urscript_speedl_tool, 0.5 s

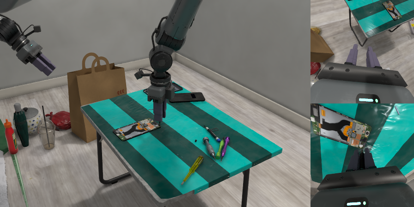R 18 590 1019, 0 100 0, 42 0 91, 18. L -402 500 1214, 69 72 -5, -7 0 -100, 29. Base. Camera 637, 0 47 88, 100 0 0

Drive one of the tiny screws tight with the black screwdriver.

speedl(in_tool([0.001, -0.001, 0.000, 0.00, 0.00, 0.00]), a=5) # right
rq_move(251) # right
speedl(in_tool([0.000, 0.000, 0.000, 0.00, 0.00, 0.00]), a=5) # left
rq_move(176) # left
set_base([0.000, 0.000, 0.000])
